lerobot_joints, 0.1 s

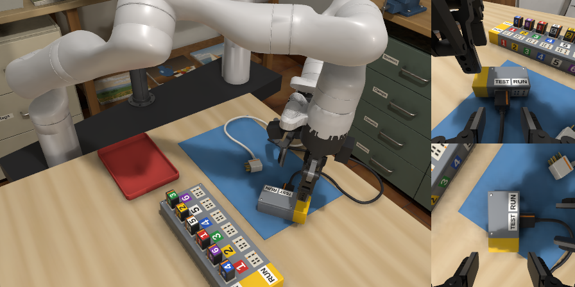R joints 12 61 -45 34 38 97 170, 648 -82 101, -7 -4 -100, -44 90 0, 58. L joints -25 68 -74 110 -66 -19 132, 571 -15 65, 36 -74 -57, -90 -44 0, 43. Camera 920 -578 653, -56 52 -65, 68 73 0
{"right_j1.pos": 12.3, "right_j2.pos": 61.4, "right_j3.pos": -45.4, "right_j4.pos": 34.5, "right_j5.pos": 38.1, "right_j6.pos": 97.4, "right_j7.pos": 169.9, "right_grip.pos": 68, "left_j1.pos": -25.0, "left_j2.pos": 67.5, "left_j3.pos": -74.3, "left_j4.pos": 110.4, "left_j5.pos": -65.8, "left_j6.pos": -18.7, "left_j7.pos": 131.9, "left_grip.pos": 50}

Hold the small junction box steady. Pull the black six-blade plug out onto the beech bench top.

{"right_j1.pos": 12.3, "right_j2.pos": 61.4, "right_j3.pos": -45.4, "right_j4.pos": 34.5, "right_j5.pos": 38.0, "right_j6.pos": 97.4, "right_j7.pos": 169.9, "right_grip.pos": 68, "left_j1.pos": -25.0, "left_j2.pos": 67.6, "left_j3.pos": -74.3, "left_j4.pos": 110.4, "left_j5.pos": -65.7, "left_j6.pos": -18.8, "left_j7.pos": 131.8, "left_grip.pos": 50}
